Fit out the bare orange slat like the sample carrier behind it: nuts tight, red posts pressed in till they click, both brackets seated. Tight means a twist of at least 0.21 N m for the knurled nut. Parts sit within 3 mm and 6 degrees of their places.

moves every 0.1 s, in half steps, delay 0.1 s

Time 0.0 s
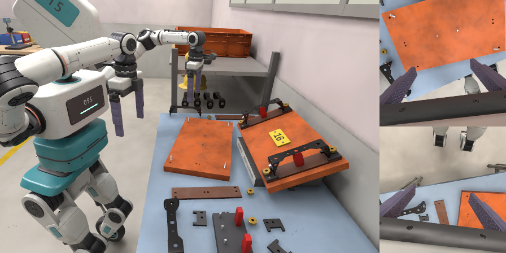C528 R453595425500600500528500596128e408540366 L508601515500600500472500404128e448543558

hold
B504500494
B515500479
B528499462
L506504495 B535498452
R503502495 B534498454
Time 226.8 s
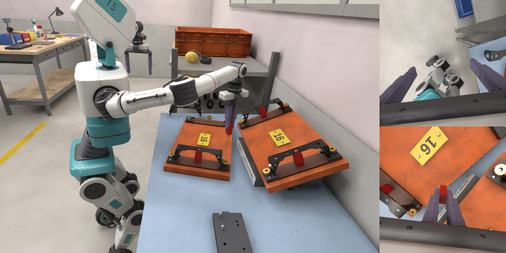C528 R549626491500600499587501549015e498566437 L425601606500600500599500485128e354551626

R471500606501488499500
R471500606500490500500
R471504603500490500500e502494578
R475512589501492499500
R481518570501494499500
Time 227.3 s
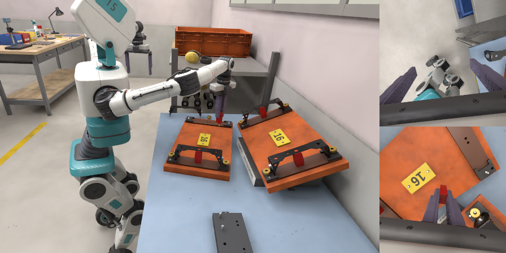C528 R541627519500600499582500557015e500565457 L425601607500600500599500485128e354551626

R489520542
R496518520
R500512506
hold
hold
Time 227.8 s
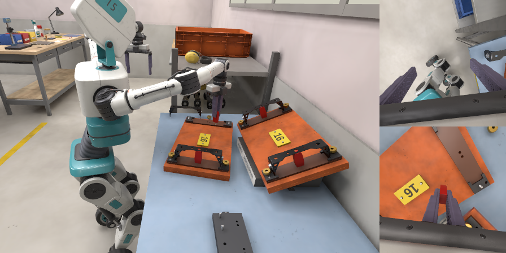C528 R540631525500600500582500558015e500567461 L425601606500600500599500485128e354551626

hold
R500498500500498500500 B500500505
B500500520
L499500501 B500500537
R498500504 B500500549
B500500550
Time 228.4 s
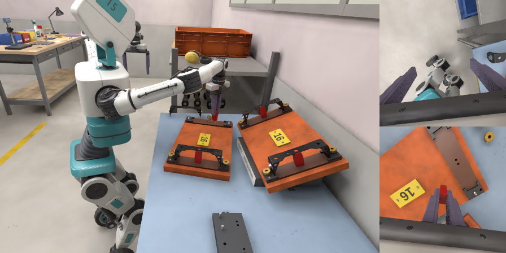C528 R538631537500600500576500565015e504567472 L417601609500600500600500493128e343551622

B500500540
B500500522
hold
R502500496 L501500499
hold
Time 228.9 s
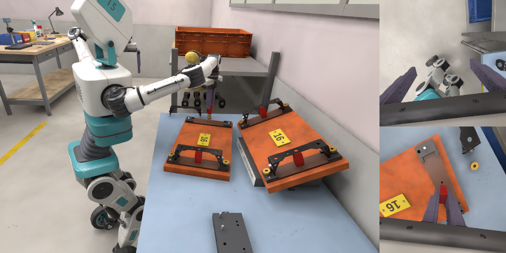C528 R534631551500600500569500572015e506567481 L406601611500600500600500503128e334551618

hold
hold
R500496500500498500500
R500494500500492500500
R498498504500478500500
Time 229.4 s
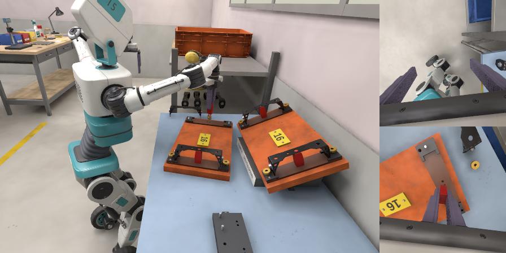C528 R534630551500600500568500574015e506567481 L406601611500600500600500503128e334551618

R498504504500464500500
R500510503500454500500
R499510501500448500500
R499510501500452500500
R500508500500462500500
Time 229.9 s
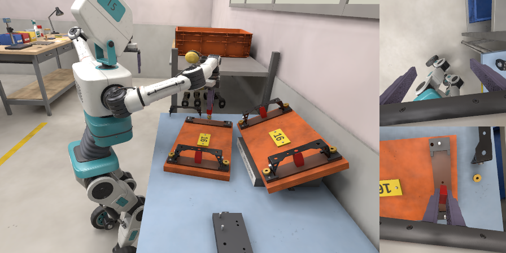C528 R533633551500600500532500595015e507569481 L406601611500600500600500503128e334551618

R500506500500474500500
R500504500500486500500
R500502500500494500500
hold
hold
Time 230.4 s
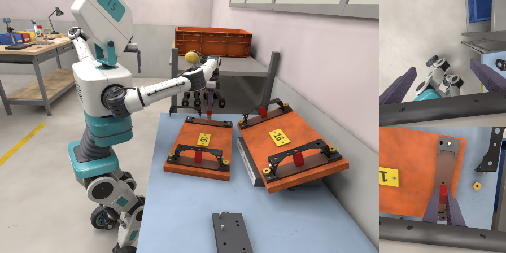C528 R533634551500600500518500598015e507570481 L406601611500600500600500503128e334551618

R500500500500500500500
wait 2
R500508500
R499518499
R500528497
R501530499
R500526500
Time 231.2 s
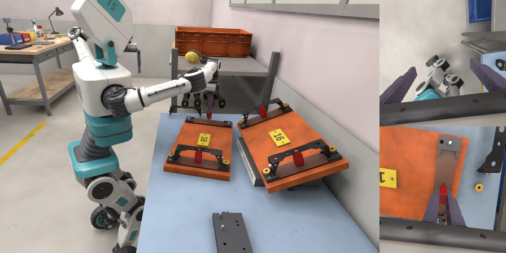C528 R534639551500600500519500598015e508572480 L406601611500600500600500503128e334551618

R499520501
R499512501
R500506500
R500502500
hold
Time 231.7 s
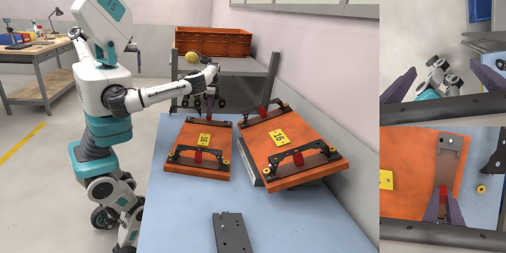C528 R533642551500600500519500598015e508574480 L406601611500600500600500503128e334551618

R500500500
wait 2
R500502500
R500506500
R500512500
R500516500
R500518500
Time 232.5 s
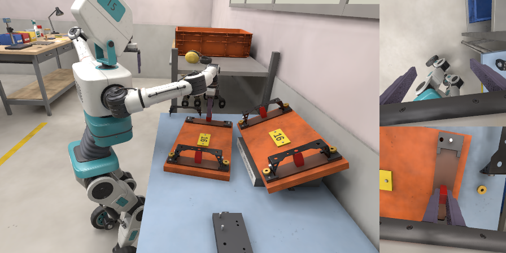C528 R533645551500600500518500598015e509575480 L406601611500600500600500503128e334551618

R500520500
R500524500
R500530500
R500530500
R500532500
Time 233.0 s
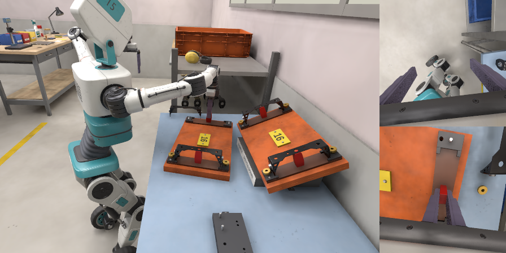C528 R533645551500600501519499598015e509575480 L406601610500600500600500503128e334551618

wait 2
R500528500
R500522500
R500514500
R500504500
R500500500
R500496500
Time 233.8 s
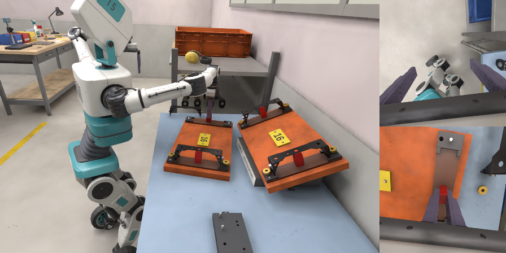C528 R533645551500600500519500598015e509575480 L406601611500600500600500503128e334551618

hold
hold
R500500500
R500502500
R500504500
hold
hold
R500504500500500500513
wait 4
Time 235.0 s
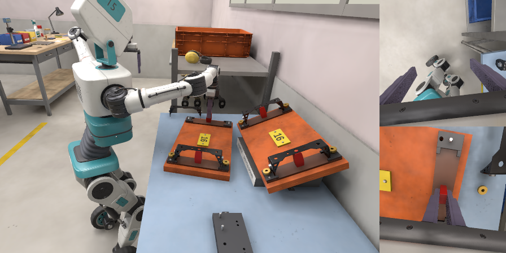C528 R533645551500600500519500598028e509575480 L406601611500600500600500503128e334551618

hold
hold
hold
R500490500
R500478500
R500458500
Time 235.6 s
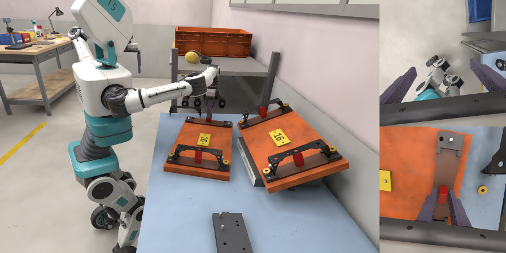C528 R533643551500600501519499598028e508574480 L406601611500600500600500503128e334551618

R502442493499502501500e490466498
R508434469500508500500
R515440441500516500500
R521456421500520500500
R524474409499522501500
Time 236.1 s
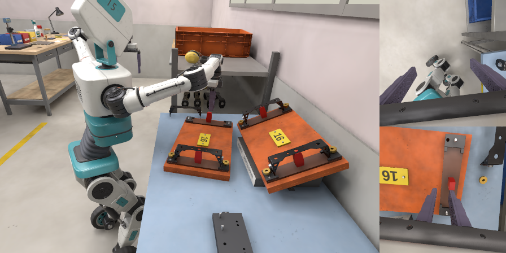C528 R536628540500600501529499596028e508566470 L406601611500600500600500503128e334551618

R526488405499524501500
R527494404500526500500
R526498402500526500500
R526500402499526501500
R526502405499524501500
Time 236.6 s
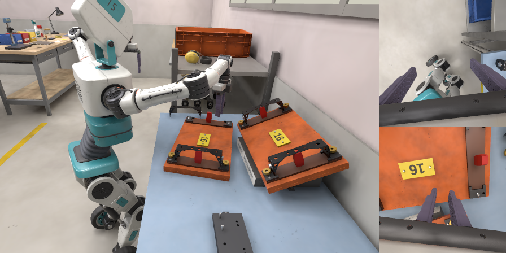C528 R544626513500600501551499586028e508567447 L406601611500600500600500503128e334551618

R524504409499522501500e487504437
R520508423499516501500
R515512441500512500500
R509514465
R505514485497504500500
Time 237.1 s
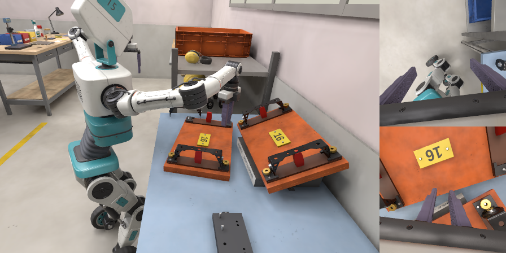C528 R549628495500600501562499578028e505570434 L406601610500600500600500503128e334551618

R502510496
hold
hold
hold
B500500496
B500500483
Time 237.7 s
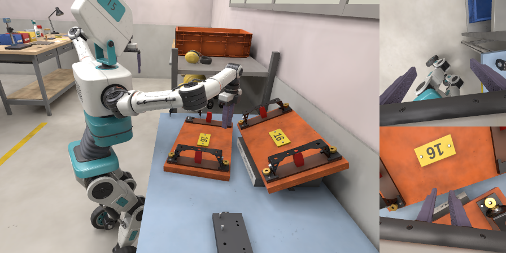C528 R549630494500600500564500577028e505570433 L407601611500600500600500503128e334551618

B500500466
R500500494 L501500499 B500500451
B500500441
R500500497 L501500499 B500500436
B500500437
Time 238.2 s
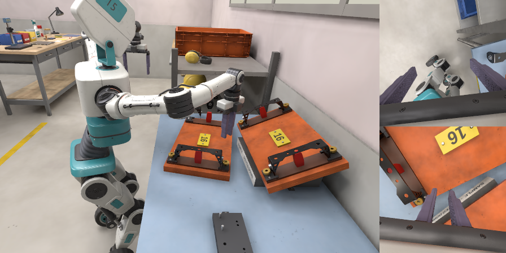C528 R544630464500600500577500564028e489570413 L427601606500600500599500484128e356550627

B500500443
B500500453
B500500468
R500500503500500500500 B500500485
R501500504 L499500501
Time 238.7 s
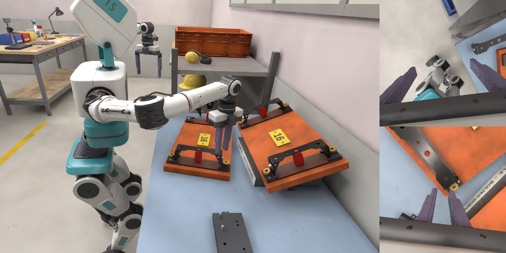C528 R536630442500600500586500552028e474570399 L442601599500600500595500469128e376550631

hold
L499500501
hold
hold
hold
R499500490
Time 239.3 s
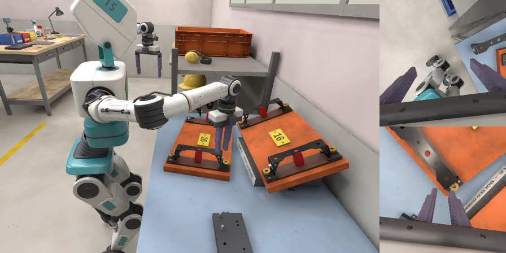C528 R536630442500600500586500552028e475570400 L441601600500600500595500469128e375551631

R499502477500502500500
R496502456500508500500
R494502436500512500500
R492504419500518500500
R492506406500522500500
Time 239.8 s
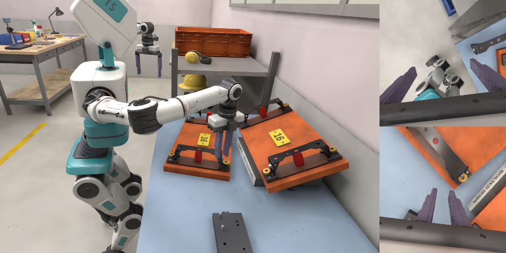C528 R535630428500600500590500544028e469573393 L441601600500600500595500469128e375551631

R491506402500524500500
R491504399500526500500
R491506399497528500500
R489510400499528501500
R492518403500526500500e476508481
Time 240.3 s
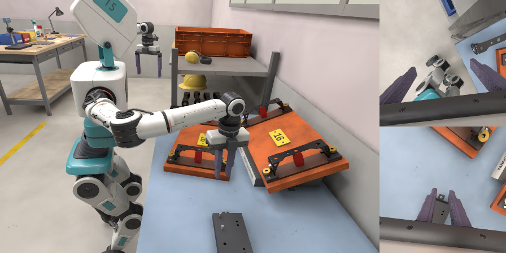C528 R532632401500600500598500520028e460578385 L441601600500600500595500469128e375551631

R493526410499522499500
R493532429497518500500
R495538451499514501500
R499532474500508500500
R499522490
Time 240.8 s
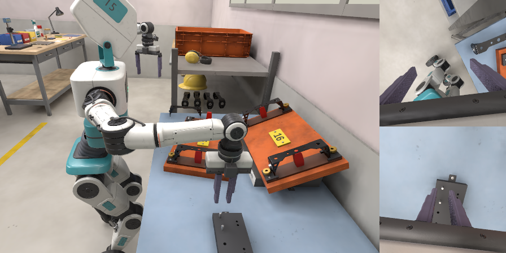C528 R531641384499600501600500505028e456581382 L441601600500600500595500469128e375551631

R499510499499502499500
R500504500
hold
hold
hold
R500510503
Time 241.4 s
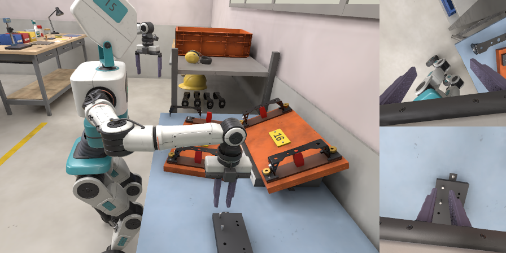C528 R531642384500600500600500504028e456581382 L441601600500600500595500469128e375551631

R500522503
R500538500
R500548500
R500542500
R501528501
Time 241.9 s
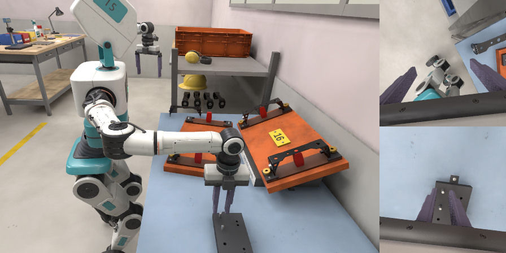C528 R531652384500600500600500504028e456584381 L441601600500600500595500469128e375551631

R501512501
R500504500
hold
R500500500500500500472
hold
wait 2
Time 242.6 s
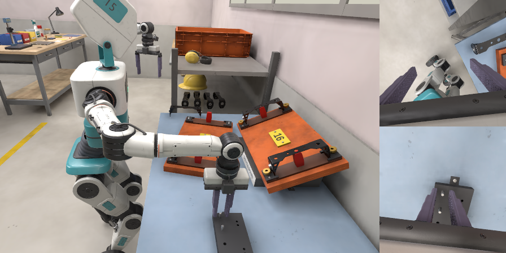C528 R531654384500600500600500504024e456584381 L441601600500600500595500469128e375551631

hold
hold
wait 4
R500494500
R500488500
R500480500
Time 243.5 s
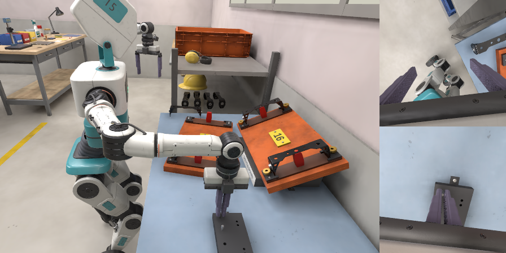C528 R531652384500600500600500504006e456584381 L441601600500600500595500469128e375551631

R500468500
R498440507
R497414518
R495410542499502501500e508468509
R489420563499504501500
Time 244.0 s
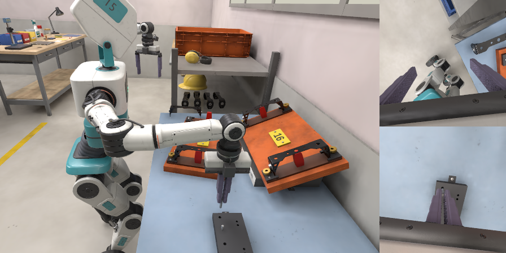C528 R530635389500600500600500503006e456579382 L441601600500600500595500469128e375551631

R486438581
R483458595501504501500
R484474602
R483486608501504501500
R483494608501504501500
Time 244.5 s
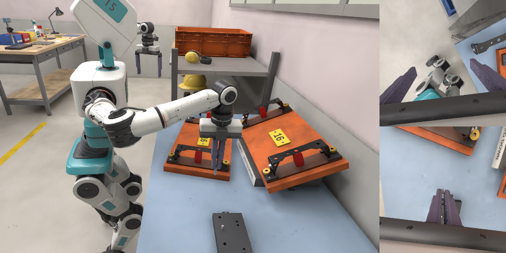C528 R526624415500600499600500499006e460575385 L441601600500600500595500469128e375551631

R483498608503504500500e525480523
R483500608503504500500e525478526
R482500607503504500500e531478532
R483500608503504500500
R483500608501504501500
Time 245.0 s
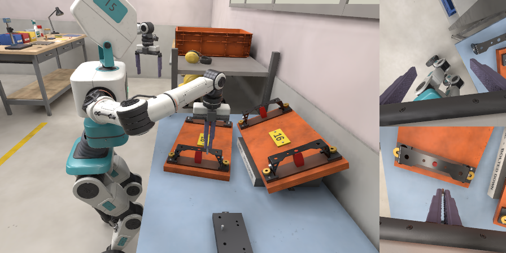C528 R521624444500600500600500495006e468569393 L441601600500600500595500469128e375551631

R483500608501504501500
R482500607501504499500
R481500608501504499500e536474559
R483500608501506499500e534472566
R485500607e534476572
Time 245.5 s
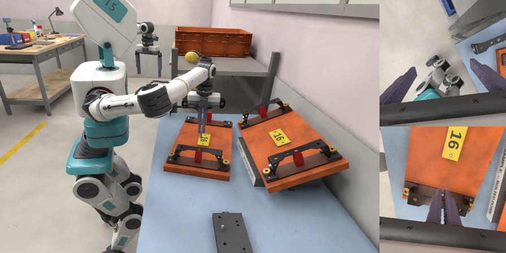C528 R516624474500600499600500491006e479562410 L441601600500600500595500469128e375551631

R483500608503504500500
R482500607503504500500
R482500607501504501500
R483500608500504500500
R483500608501504499500e513484593
